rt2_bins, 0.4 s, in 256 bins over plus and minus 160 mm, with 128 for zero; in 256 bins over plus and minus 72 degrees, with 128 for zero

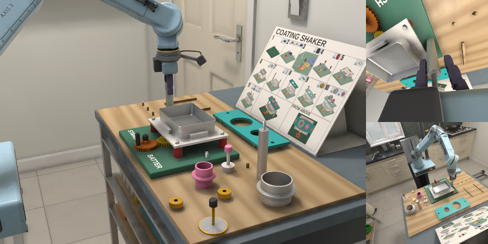R 619 178 998, 1 0 -100, 23 97 0, 32. Camera 201 -891 1367, 36 85 -38, 92 -40 -2

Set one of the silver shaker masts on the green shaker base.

0 133 125 130 127 127 184 143
